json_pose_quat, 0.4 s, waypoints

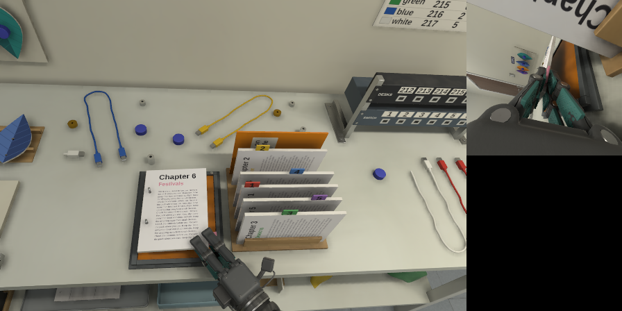R 522 83 856, 24 97 -6, 1 -7 -100, 7. Camera 306 -67 1522, 53 29 -80, 60 -79 11
{"arm": {"position": [0.522, 0.083, 0.856], "rotation": [0.679, -0.724, 0.077, -0.092], "gripper": 0.007}}

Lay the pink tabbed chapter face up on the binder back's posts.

{"arm": {"position": [0.522, 0.081, 0.843], "rotation": [0.667, -0.736, 0.074, -0.094], "gripper": 0.000}}
